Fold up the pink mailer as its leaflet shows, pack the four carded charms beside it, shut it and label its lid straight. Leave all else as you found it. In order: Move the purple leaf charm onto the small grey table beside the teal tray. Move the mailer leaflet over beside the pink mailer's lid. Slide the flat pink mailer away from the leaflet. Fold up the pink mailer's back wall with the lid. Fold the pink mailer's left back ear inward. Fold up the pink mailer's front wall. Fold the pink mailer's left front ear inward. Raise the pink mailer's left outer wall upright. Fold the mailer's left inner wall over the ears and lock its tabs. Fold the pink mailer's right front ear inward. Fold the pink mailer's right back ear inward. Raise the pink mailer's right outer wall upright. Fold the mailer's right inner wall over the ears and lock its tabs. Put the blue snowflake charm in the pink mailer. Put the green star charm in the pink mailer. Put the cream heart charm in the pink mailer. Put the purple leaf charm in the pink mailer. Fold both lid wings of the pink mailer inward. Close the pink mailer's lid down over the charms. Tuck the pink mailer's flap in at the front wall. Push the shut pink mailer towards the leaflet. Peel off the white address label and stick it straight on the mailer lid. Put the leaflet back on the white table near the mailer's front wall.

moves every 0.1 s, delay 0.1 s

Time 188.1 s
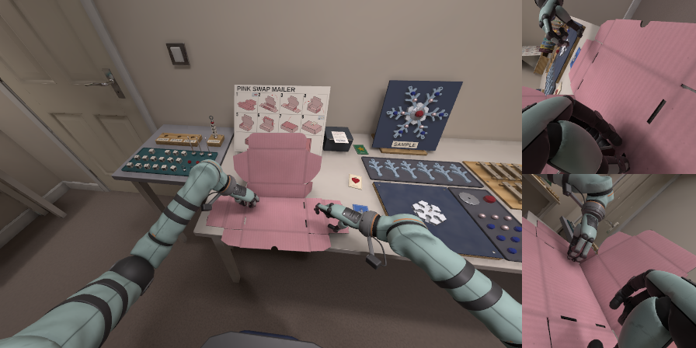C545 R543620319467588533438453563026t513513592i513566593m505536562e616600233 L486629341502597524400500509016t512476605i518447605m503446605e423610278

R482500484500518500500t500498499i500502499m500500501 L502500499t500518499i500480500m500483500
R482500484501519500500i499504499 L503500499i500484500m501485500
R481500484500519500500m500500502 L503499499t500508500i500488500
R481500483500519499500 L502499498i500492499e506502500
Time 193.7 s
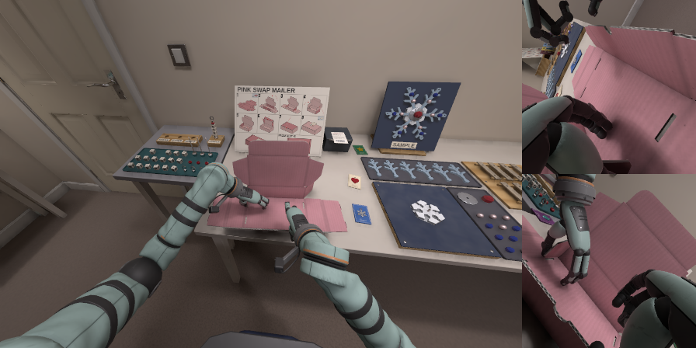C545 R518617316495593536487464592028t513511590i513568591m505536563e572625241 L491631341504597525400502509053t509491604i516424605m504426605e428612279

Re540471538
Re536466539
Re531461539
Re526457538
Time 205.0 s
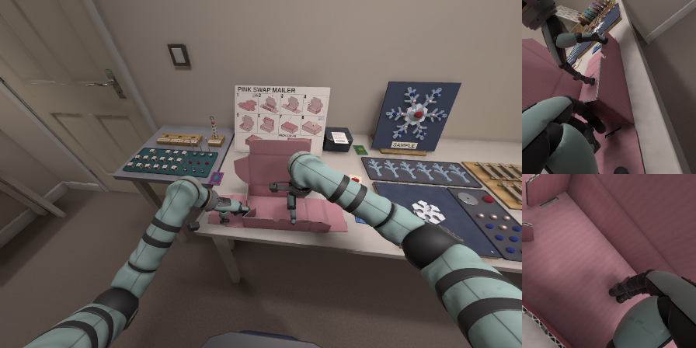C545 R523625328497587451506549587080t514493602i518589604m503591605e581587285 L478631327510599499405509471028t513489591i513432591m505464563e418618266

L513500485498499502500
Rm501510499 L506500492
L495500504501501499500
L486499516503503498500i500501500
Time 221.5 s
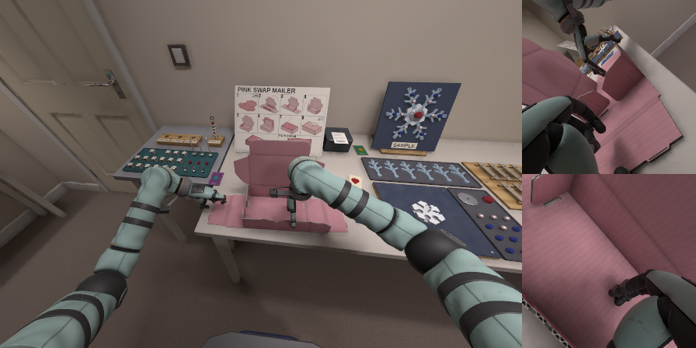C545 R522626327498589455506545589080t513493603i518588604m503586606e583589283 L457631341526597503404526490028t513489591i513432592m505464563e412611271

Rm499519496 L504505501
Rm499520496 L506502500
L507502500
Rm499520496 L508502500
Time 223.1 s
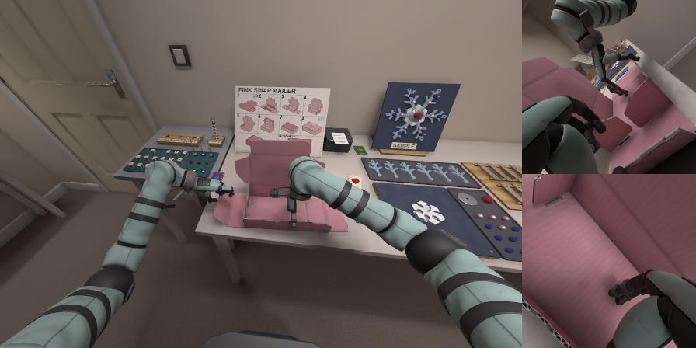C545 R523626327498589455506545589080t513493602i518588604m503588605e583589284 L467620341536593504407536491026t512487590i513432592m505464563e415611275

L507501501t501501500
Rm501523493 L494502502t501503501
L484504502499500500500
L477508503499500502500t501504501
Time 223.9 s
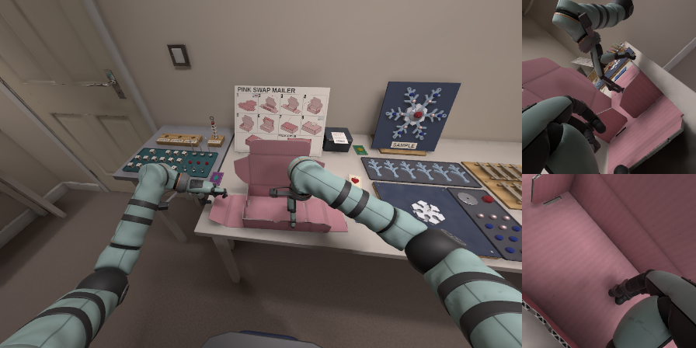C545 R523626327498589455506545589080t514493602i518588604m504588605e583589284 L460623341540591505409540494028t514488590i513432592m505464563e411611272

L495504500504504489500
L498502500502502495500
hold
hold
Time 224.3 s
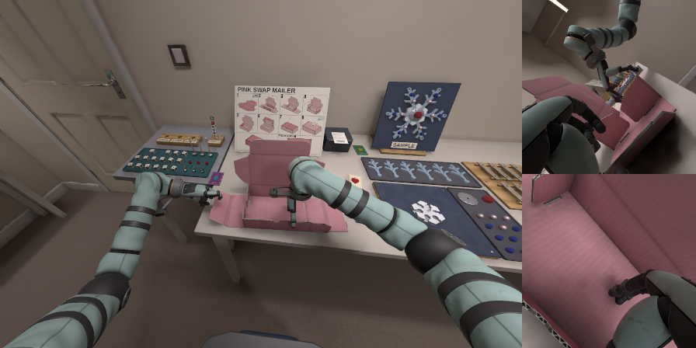C545 R523626327498589455506545589080t514493602i518588604m504588605e583589284 L458625341554584508416554502028t513489591i513432592m505464563e413613270

L501499501499500500500
hold
hold
hold
hold
hold
Rt499501500
hold
hold
hold
hold
Rm501523494
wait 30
Li500500501
Lt501503506i500496507m499499508
Lt502510511i502488512m498490527
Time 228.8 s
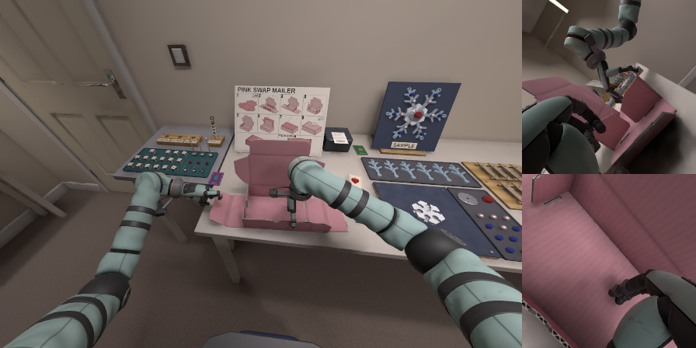C545 R523626327498589455506545589080t513494602i518588604m503588605e583589284 L458624341554584508416554502028t513489591i513432592m505464563e413613271

Lt500517512i502482511m498465540
Lt500518507i504484506m499454534
Lt501513503i504492502m500457518
Lt500506500i503497500m500474503
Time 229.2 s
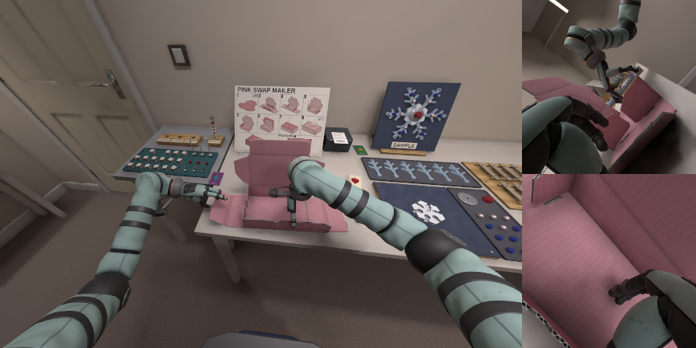C545 R523626327498589455506545589080t513494602i518588604m503588605e583589284 L458624341554584508416554502065t513504603i515414604m503438602e413613271

Lt499503500m500487500
hold
hold
hold
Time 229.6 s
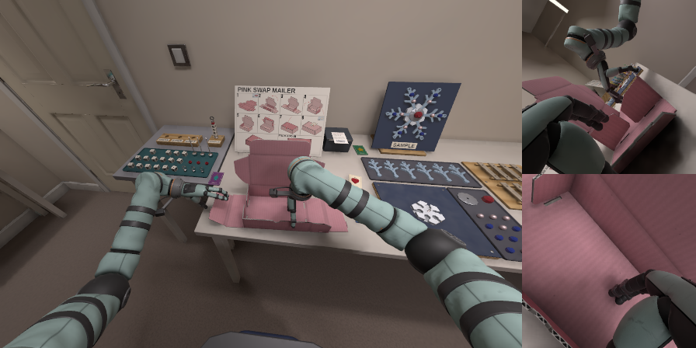C545 R523626327498589455506545589080t513494602i518588604m503588605e583589284 L458624341554584508416554502081t513511603i518411604m503410606e413613271

hold
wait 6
L507501500500500495500t500496501i500504501m500504499
L514501499500500491500t500495501i500505501m500505499
L519501499500500492500m500504500
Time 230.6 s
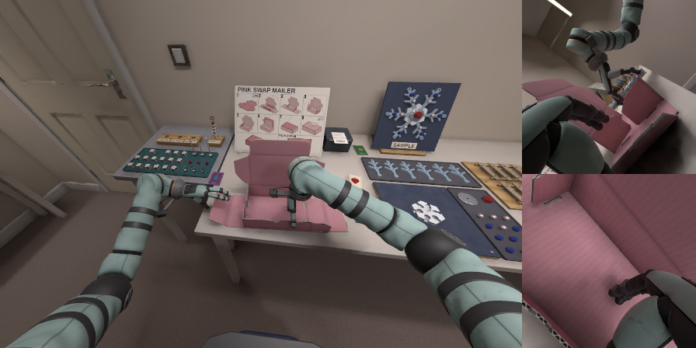C545 R523626327498589455506545589080t513494602i518588604m503588605e583589284 L460625341559581508419559502081t513509604i518413605m503412605e414613270

L523500499500501494500t500495502i500503501m500500501e517508499
L525501498t500499500i501500500m500501500e518507499
L525501499i501500500m500501500
L522501499t501502500i500499500
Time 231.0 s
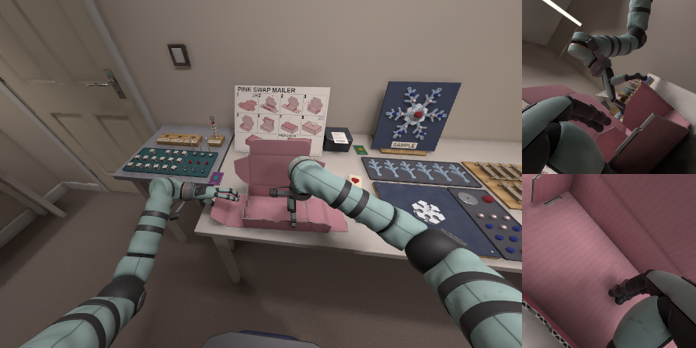C545 R523626327498589455506545589080t513494602i518588604m503588605e583589284 L469625340564576507423564503076t512504605i518416606m503415605e420616270

L517500499
L512493500
L509485500i500501500
L510480500
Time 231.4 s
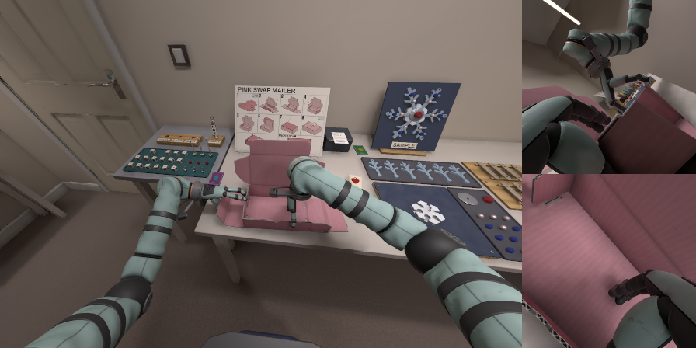C545 R523626327498589455506545589080t513493602i518588604m503588605e583589284 L476621339564577507423564502081t512511603i518415606m503415605e424617270

L511481500t502493502
L509488500t502491503
Lt502490503
L498506501t503489503
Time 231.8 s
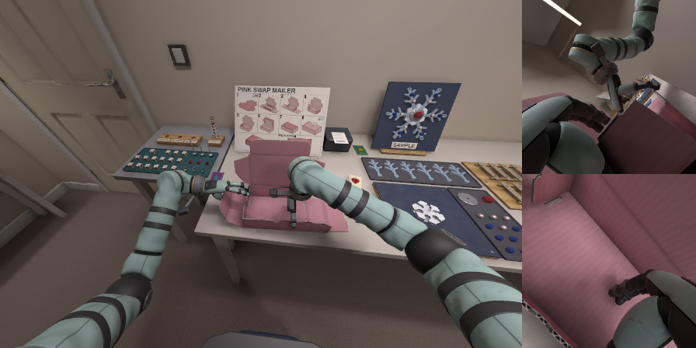C545 R523626327498589455506545589080t513494602i518588604m503588605e583589284 L479616339564577507423564503081t512511603i518416605m503415605e424616271

L493515501t503489503
L493519501t502491502
L497518501
L506511501
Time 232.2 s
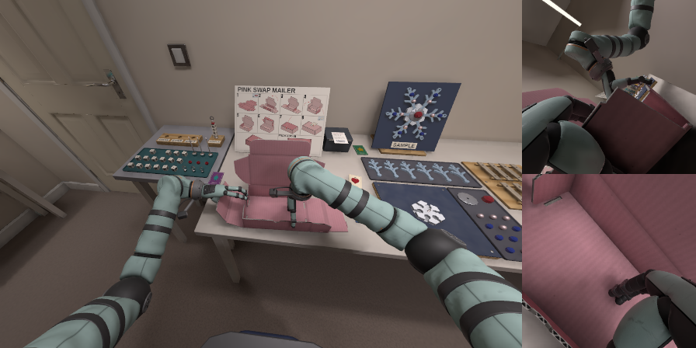C545 R523626327498589455506545589080t513494602i518588604m503588605e583589284 L476623339564576507423564503073t514501606i518416605m503415605e423617270

L513502500t500500499e512503499
L512493500500500499500t499501499e509502500
Rm502523494 L507487500500500498500t499502499
L507484500500500495500
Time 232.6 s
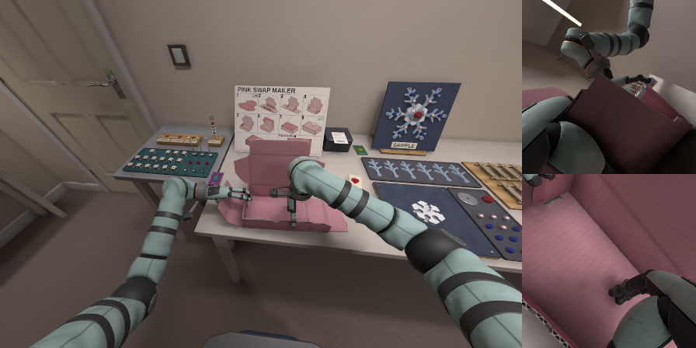C545 R523626327498589455506545589080t513494602i518588604m503588605e583589284 L480622339565576507424565503074t514502605i518416605m503415605e426618269

L508483500500500492500t499501500
L509484499500501490500t499501500
Rt500501500 L510486499500501490500
L510489500500500490500
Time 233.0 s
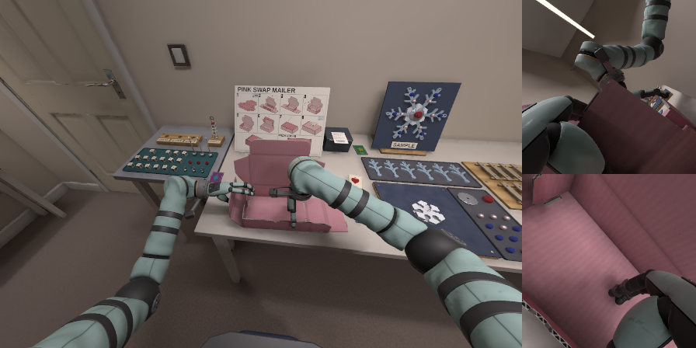C545 R523626327498589455506545589080t513494602i518588604m504588605e583589284 L483615338574567507433574503079t513507604i518416605m503415605e428618269

L510492500500500491500
L509495500500501494500t499496501
L508497500501501496500
L505499500t499495502
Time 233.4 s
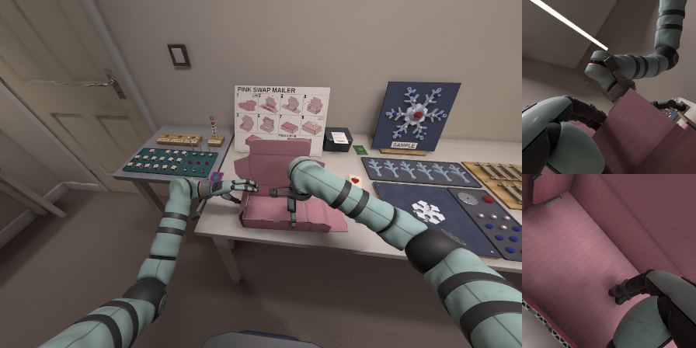C545 R523626327498589455506545589080t513494602i518588604m504588605e583589284 L487612338581558506442581504080t513508604i518416605m503415605e432619269

Lt499494502
hold
Lt500494502
hold
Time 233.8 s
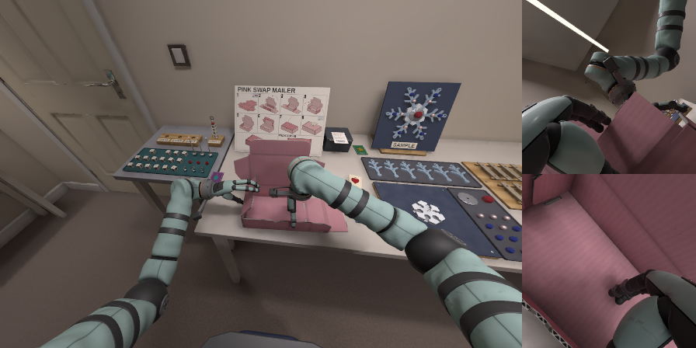C545 R523626327498589455506545589080t513494602i518588604m504588605e583589284 L488612338582557507442582505078t513506604i518416605m503415605e433619269

hold
Rm501523494
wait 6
Lt499496500
hold
hold
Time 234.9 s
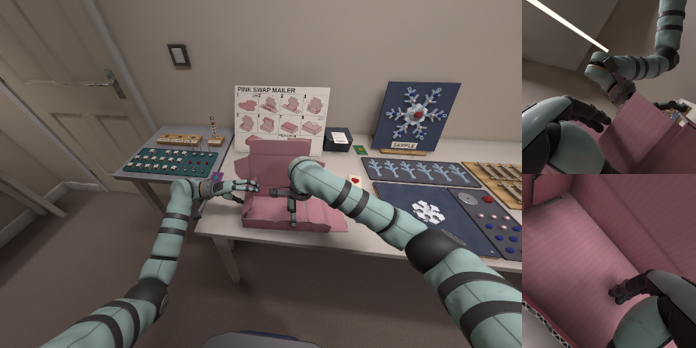C545 R523626327498589455506545589080t513494602i518588604m504588605e583589284 L488612338582557507442582505077t513506605i518416605m503415605e433619269

Lt500496500
hold
Lt500497501
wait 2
Lt501497501
Rt501500500
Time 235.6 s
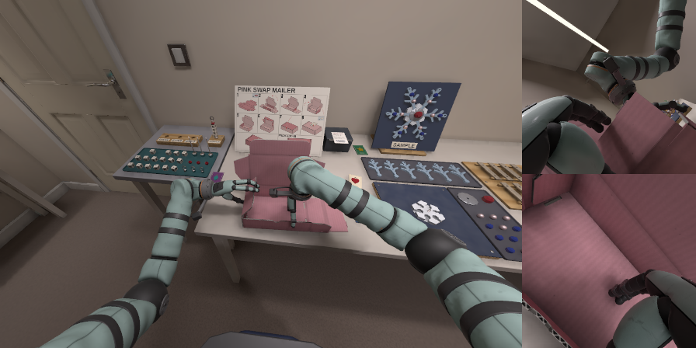C545 R523626327498589455506545589080t513494602i518588604m504588605e583589284 L488612338582557507442582505077t512505605i518416605m503415605e433619269

Lt501498501
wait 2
Rt500501500
hold
Lt501498500
L502500501
Lt501499500
hold
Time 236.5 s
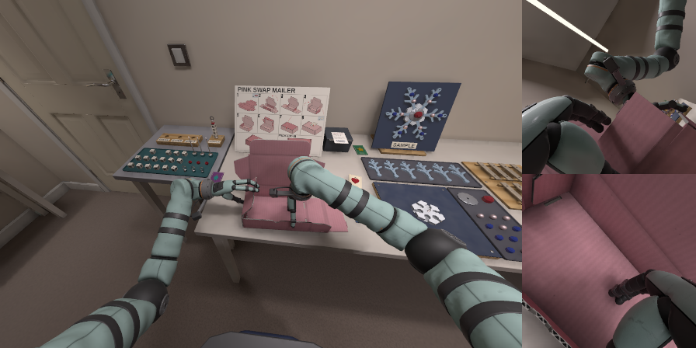C545 R523626327498589455506545589080t514493602i518588604m504588605e583589284 L488612338582557507442582505077t513505605i518416605m503415605e433619269

hold
hold
hold
Rt499500501
hold
Rt499501500
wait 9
L491503503499500501500i500503500m500503500
L480506504499500502500t500499500i500509500m500509500
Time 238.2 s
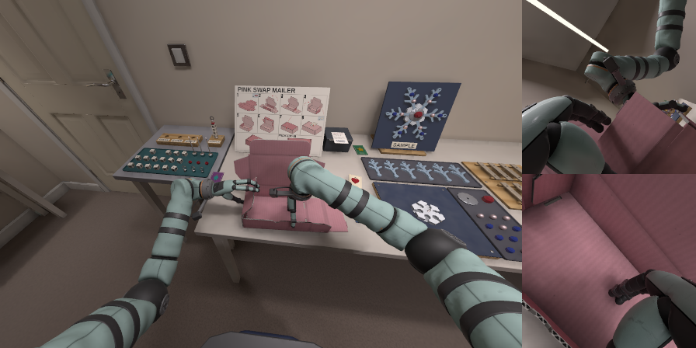C545 R523626327498589455506545589080t514493602i518588604m504588605e583589284 L487612338582558507442581505077t513506604i518416605m503415605e433619269

L473506505500500503500i500511500m500512500
L469503504500500503500i500511500m500512500
L468492504500500502500i500505500
Rm500523495 L469483503t500488501i500503500m500501500
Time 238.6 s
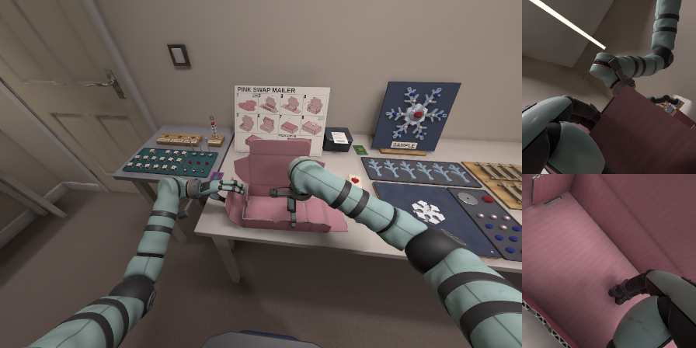C545 R523626327498589455506545589080t514493602i518588604m504588605e583589284 L475614340579561506439579504064t513505604i518428606m503428605e425617270

L466485503t500497500m500502500
L463495504499500501500t500493500i500504500m500504500
Rm500523494 L464509504499500502500t500493499
L471520504500500504500t500490500
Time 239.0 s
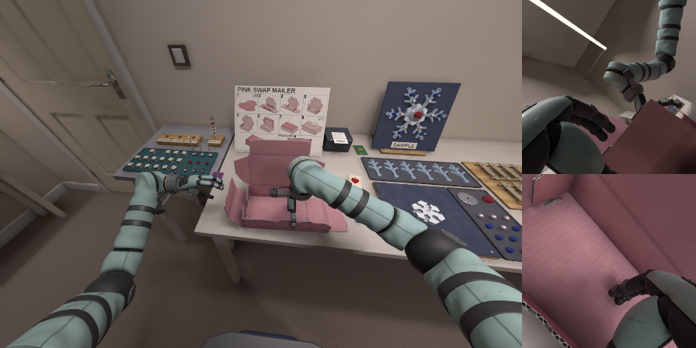C545 R523625327498589455506545589080t513493602i518588604m503588606e583589284 L459610341578562506438578504055t513498605i518431606m503431605e415613272

Rm501523493 L489524502500500505500t500493500i500505499m500504499
L508523501500500505500t501480498i500515497m500508498
Rm501524492 L528514499t500497500i500500499m500499500
L540504498i500496501m500497501
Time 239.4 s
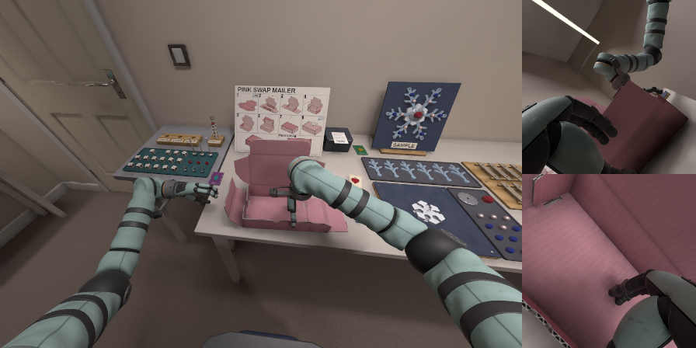C545 R523625327498589455506545589080t513493602i518588604m503588606e583589284 L457620341575566506433574504032t513484604i518440604m504437604e413612272

Rm501525492 L541499497
L536497497
Rt501500500 L530497498500500499500i500499500
Rm501525492 L524498499500500498500
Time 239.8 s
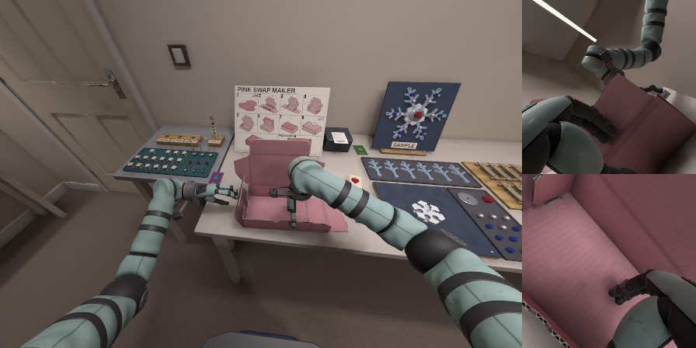C545 R523626327498589455506545589080t513493602i518588604m503588605e583589284 L475619340575566506434575504042t513488605i518433606m503433605e423617270

L516496500500500496500
L510493500500500494500e511503499
L510492500500500494500e511503499
L513492499500500495500i500499500e510502500
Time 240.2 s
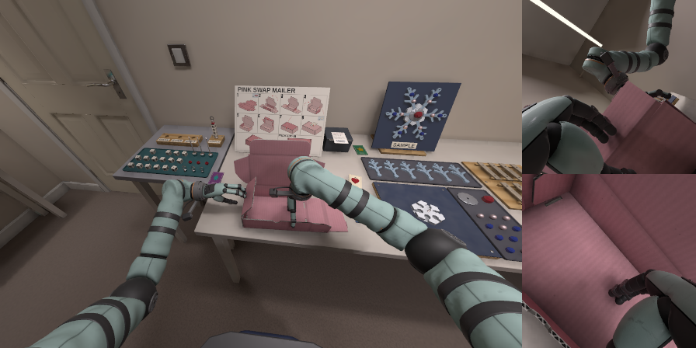C545 R523626327498589455506545589080t514493602i518588604m503588605e583589284 L480617339579561507439579505042t513488605i518434605m503433605e426618270

L513495499e509502500
L513498500500500501500
L510500501499500508500i500499500
L507501501499499515500
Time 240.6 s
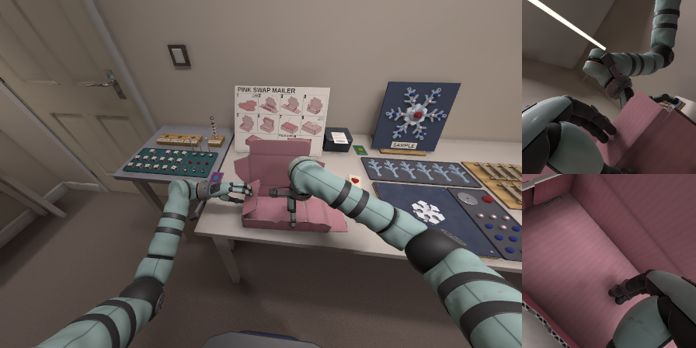C545 R522626327498589455506545589080t514493602i518588604m503588605e583589284 L485615339579561506439579505042t513488605i518433605m503433605e430619270

Rm501525492 L505501501500498517500
Rt500501501 L505502501500498518500
L505502501499499519500
L506502501499499519500
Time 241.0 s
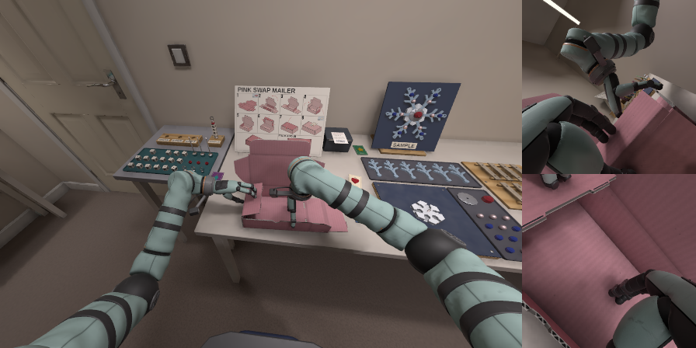C545 R523626327498589455506545589080t514493602i518588604m503589605e583589284 L487617339561579508420561503042t513488605i518432605m503433605e427617272

L506503501499499519500
L505504501499499519500e498491512
L505506501500499519500i500501500
L505508502500498518500
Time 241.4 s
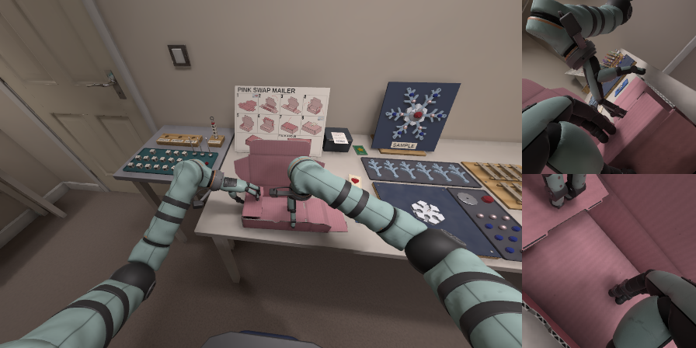C545 R523626327498589455506545589080t514493603i518588604m504589605e583589284 L488619339535593507406535501042t513488605i518432605m504433605e425613277

Rt499501500 L504510502499498517500
L503510501499499516500
L501506501500500510500m500501500
L501502501500500503500
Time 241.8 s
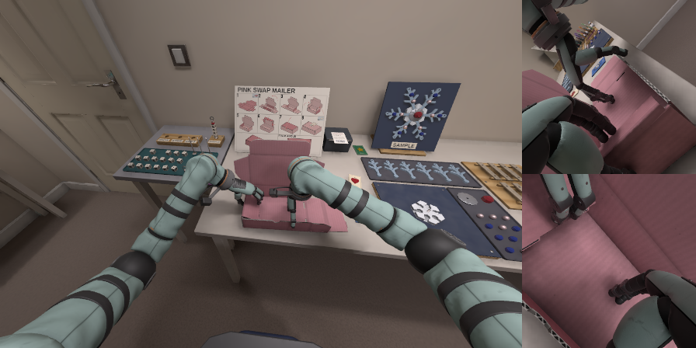C545 R522626327498589455506545589080t514493602i518588604m504589605e583589284 L488623339511599508401512499042t513488605i518433605m504433605e425609282

hold
hold
L500500501
hold
hold
